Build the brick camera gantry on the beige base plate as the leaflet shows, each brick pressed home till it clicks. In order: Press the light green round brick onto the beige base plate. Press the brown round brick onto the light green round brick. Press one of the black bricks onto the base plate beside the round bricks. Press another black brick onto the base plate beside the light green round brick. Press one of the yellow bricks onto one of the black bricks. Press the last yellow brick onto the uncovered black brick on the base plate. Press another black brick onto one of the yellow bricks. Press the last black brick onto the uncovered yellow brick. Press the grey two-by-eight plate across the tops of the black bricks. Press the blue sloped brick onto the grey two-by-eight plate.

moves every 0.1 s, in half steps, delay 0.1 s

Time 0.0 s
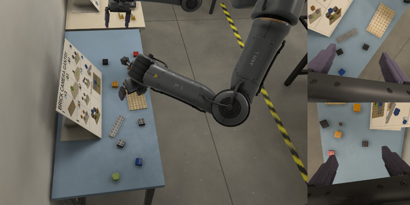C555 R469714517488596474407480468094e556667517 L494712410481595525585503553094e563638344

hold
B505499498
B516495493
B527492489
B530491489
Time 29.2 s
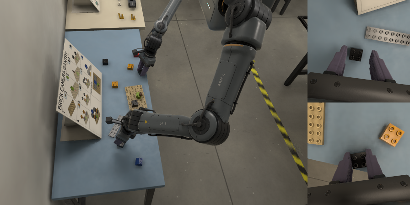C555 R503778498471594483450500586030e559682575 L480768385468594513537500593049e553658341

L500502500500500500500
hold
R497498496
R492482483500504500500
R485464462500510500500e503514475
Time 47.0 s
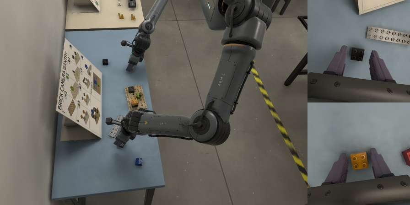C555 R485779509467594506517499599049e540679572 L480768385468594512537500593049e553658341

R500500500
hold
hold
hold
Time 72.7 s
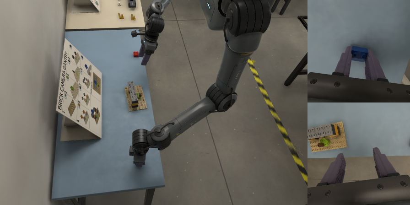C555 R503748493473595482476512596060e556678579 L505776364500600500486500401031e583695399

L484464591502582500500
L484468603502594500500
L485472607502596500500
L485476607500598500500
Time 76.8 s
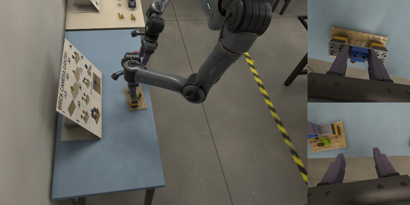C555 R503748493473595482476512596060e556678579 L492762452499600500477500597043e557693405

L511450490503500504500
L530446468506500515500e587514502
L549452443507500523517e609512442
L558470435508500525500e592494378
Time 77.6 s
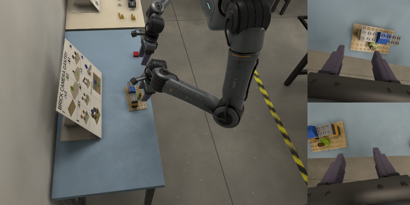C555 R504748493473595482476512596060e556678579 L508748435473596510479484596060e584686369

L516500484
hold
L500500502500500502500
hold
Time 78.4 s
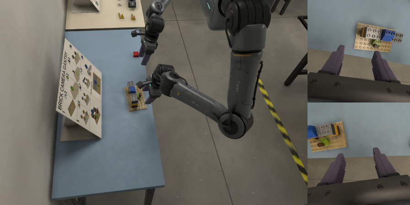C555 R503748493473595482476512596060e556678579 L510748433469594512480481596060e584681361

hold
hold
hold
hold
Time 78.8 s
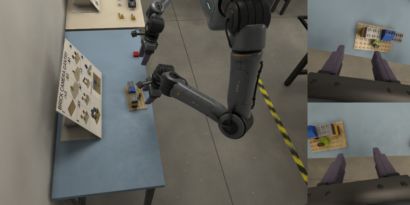C555 R503748493473595482476512596060e556678579 L510748433469594512480481596060e584681361

hold
hold
hold
hold
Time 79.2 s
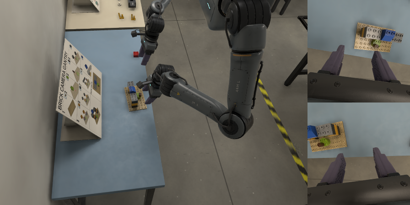C555 R503748493473595482476512596060e556678579 L510748433469594512480481596060e584681361

done
